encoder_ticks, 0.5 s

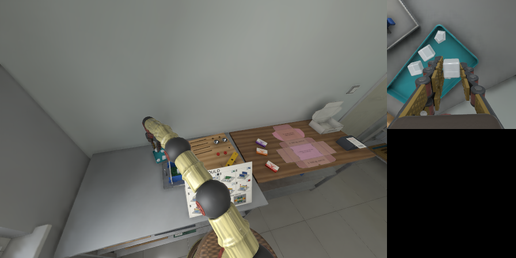R joints -29 66 9 38 0 66 -127, 758 412 966, 0 0 -100, 40 91 0, 27. Torso joints 338. Base. Camera 65 190 1833, 71 -8 -70, -10 -99 1
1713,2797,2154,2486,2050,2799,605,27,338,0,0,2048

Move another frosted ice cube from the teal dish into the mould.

1723,2519,2300,2778,2048,2642,903,21,338,0,0,2048
